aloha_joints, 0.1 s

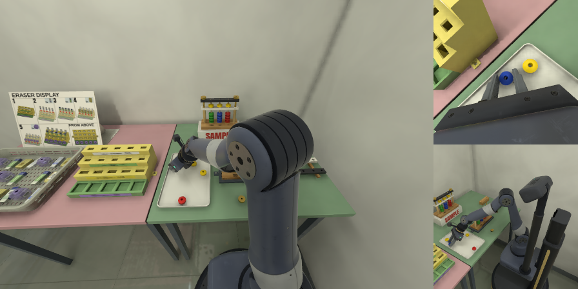R joints -31 28 94 42 29 -62, 487 335 23, 32 56 -76, 87 -50 0, 31. Torso joints 304. Base. Camera 25 151 539, 76 -3 -65, -3 -100 0
[-0.533, 0.481, 1.643, 0.735, 0.498, -1.078, 0.28, 0.304, 0.000, 0.000, 0.000]

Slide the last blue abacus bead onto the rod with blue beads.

[-0.533, 0.480, 1.643, 0.731, 0.499, -1.074, 0.22, 0.304, 0.000, 0.000, 0.000]
